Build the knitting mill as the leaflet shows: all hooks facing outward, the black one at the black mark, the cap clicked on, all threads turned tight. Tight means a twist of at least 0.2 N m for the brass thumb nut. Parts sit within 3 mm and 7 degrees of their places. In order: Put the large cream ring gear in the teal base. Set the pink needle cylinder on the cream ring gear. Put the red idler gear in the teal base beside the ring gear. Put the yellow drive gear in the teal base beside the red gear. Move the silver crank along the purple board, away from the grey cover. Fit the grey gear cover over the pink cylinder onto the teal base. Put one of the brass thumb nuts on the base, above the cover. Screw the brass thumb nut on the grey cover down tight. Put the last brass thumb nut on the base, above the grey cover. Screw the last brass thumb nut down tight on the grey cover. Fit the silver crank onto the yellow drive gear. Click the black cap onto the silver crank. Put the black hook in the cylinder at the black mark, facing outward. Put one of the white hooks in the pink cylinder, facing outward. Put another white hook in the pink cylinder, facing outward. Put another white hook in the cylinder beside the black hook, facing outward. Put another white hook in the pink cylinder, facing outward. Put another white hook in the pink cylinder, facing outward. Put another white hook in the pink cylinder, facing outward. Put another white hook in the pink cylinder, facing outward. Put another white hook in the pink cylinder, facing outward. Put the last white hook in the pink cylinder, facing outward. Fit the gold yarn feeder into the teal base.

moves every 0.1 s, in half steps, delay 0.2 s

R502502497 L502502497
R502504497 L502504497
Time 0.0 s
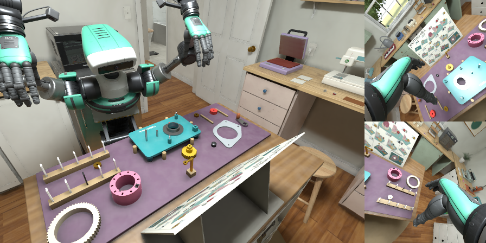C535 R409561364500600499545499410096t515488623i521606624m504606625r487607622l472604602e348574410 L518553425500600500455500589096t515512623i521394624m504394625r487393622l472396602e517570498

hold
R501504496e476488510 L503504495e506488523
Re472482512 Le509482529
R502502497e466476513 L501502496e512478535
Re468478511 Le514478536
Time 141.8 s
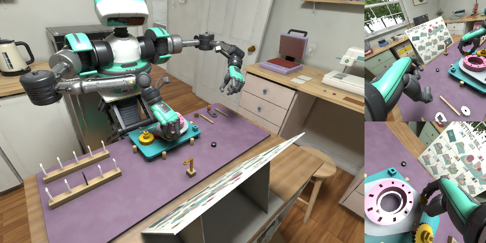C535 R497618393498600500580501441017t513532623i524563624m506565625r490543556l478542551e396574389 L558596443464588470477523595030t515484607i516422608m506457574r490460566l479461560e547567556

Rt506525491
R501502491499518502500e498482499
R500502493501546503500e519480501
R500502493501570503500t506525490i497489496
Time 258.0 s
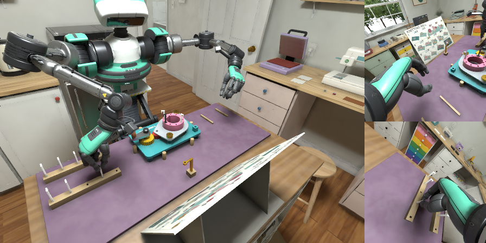C535 R444618351499600501421499439000t515538625i517553626m506543574r490540566l478540559e392547392 L557597443464588470478523595030t515476624i523431625m506430625r490460566l478461560e547565556

Rm500500497r500500497
Rt501509498m500500497r500500497l500500498
hold
Ri502490497m500500497r500500497l500500498
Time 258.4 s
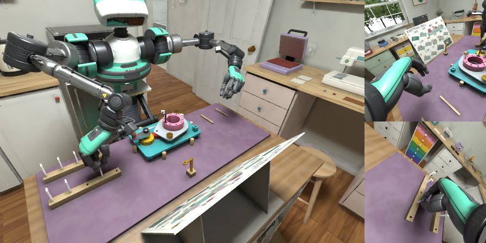C535 R444619351499600501421499439000t515540624i516554626m506543570r490540562l479540556e392547392 L557597443464588470478523595030t515476624i523431625m506430625r490460566l478461560e547565556

hold
Rm500500497r500501498l500501498
hold
R502504494
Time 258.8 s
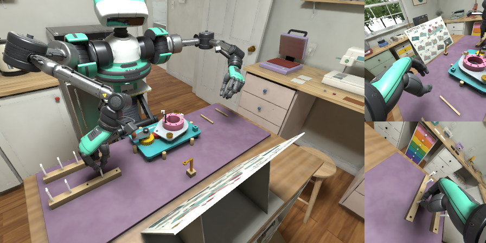C535 R444618351499600501421499439000t515540625i517554626m506543567r490540559l479540554e392547392 L557597443464588470478523595030t515476624i523431625m506430625r490460566l478461560e547565556

Rm500501499r499501499l500501499
hold
R502504497
hold
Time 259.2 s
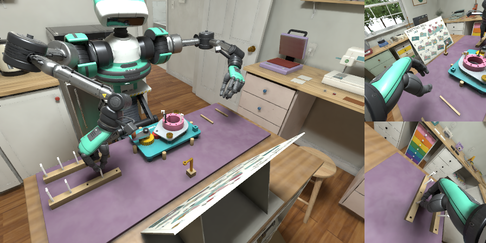C535 R444618351499600501421499439000t515539625i517554626m506544565r490541558l478541553e392547392 L557597443464588470478523595030t515476624i523431625m506430625r490460566l478461560e547565556

R502502497
R502494497
R503482495
R506464499500498500500e472466512
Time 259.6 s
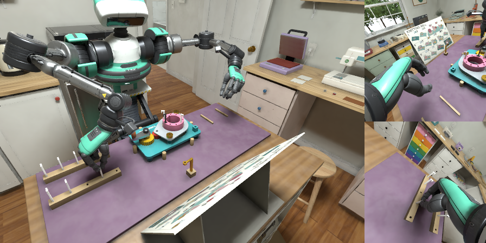C535 R444618351499600501421499439000t515539625i517554626m506544565r490542558l478541552e392547392 L557597443464588470478523595030t515476624i523431625m506430625r490460566l478461560e547565556

R511454505500490500500e468462515
R529458522499472502500
R543472539499454502500
R557480551499440502500
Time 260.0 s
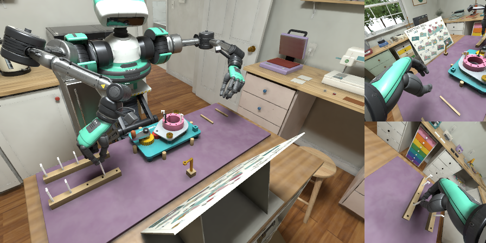C535 R445611352499600500424499435000t515539625i517554626m506544565r490542558l478541552e391544393 L557597443464588470478523595030t515476624i523431625m506430625r490460566l478461560e547565556

R559480555497434501500
R561480556498432499500e465472515
R560480558500434500500
R560482558500434500500t503509498r500501499
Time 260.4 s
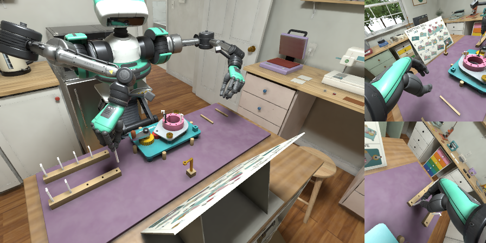C535 R456606362498600498457497410000t515539625i517554626m506544565r490542558l478541552e389540395 L557597443464588470478523595030t515476624i523431625m506430625r490460566l478461560e547565556

R560482558498434499500
R561480556499434497500e466484511
R560480558501434498500e470484511
R560480558501434498500e473488508
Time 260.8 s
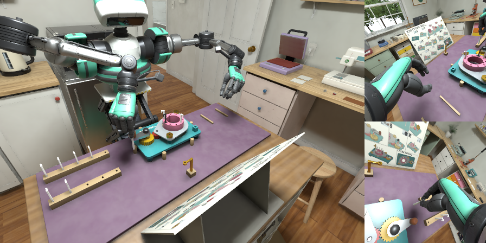C535 R468601375499600496502496400000t516540625i517554626m506544565r490542557l478541552e387537396 L557597443464588470478523595030t515476624i523431625m506430625r490460566l478461560e547565556

R560482558501432498500e475494505
R561482556501432498500e478494504
R561486556502434497500e483498503
R561486556502434497500e487500501
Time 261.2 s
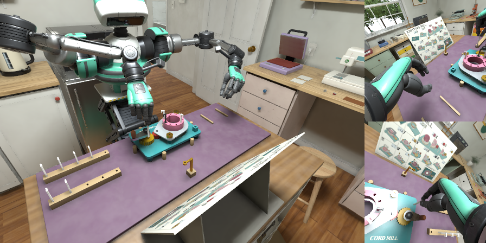C535 R480597386501600496547496412000t516540625i517554626m506544565r490542557l478541552e386536397 L557596443464588470478523595030t515476624i523431625m506430625r490460566l478461560e547565556

R559484555502434497500e494500501
R554486549502440497500e496500499
R547492542502450497500
R536500529504464498500
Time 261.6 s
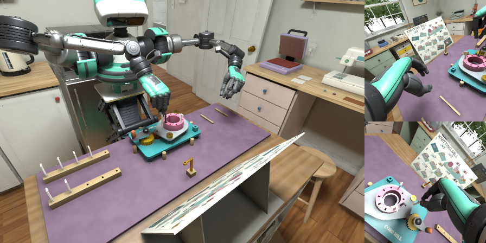C535 R491593398503600498581496442000t516540625i517554626m506544565r490542557l478541552e388537396 L557597443464588470478523595030t515476624i523431625m506430625r490460566l478461560e547565556

R525512517503476499500
R513518506503488499500
R507518500
R504512498501498498500
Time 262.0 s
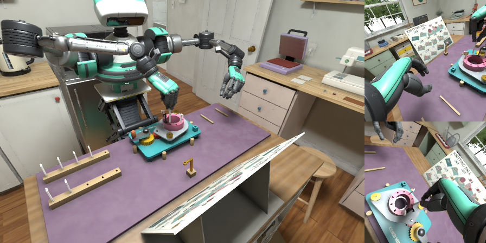C535 R497594404504600500592496462000t516540625i517554626m506544565r490542557l478541552e391539395 L557597443464588470478523595030t515476624i523431625m506430625r490460566l478461560e547565556

R502508497
R502504497500500500500
hold
hold
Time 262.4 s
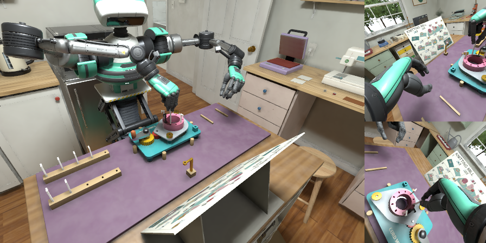C535 R497595404505600500593496463000t516540625i517554626m506544565r490542557l478541552e392541395 L557597443464588470478523595030t515476624i523431625m506430625r490460566l478461560e547565556

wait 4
R503500499
hold
hold
hold
